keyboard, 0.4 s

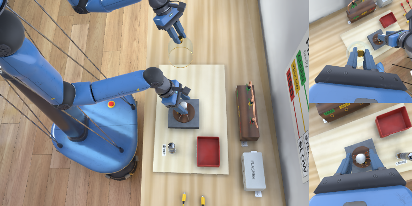R 12 1181 528, 48 87 -10, -20 0 -98, 52. L 2 1015 734, 40 84 -36, -67 0 -74, 22. Camera 2097, -8 91 42, 100 9 0

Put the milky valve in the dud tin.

R> f11 L> x22
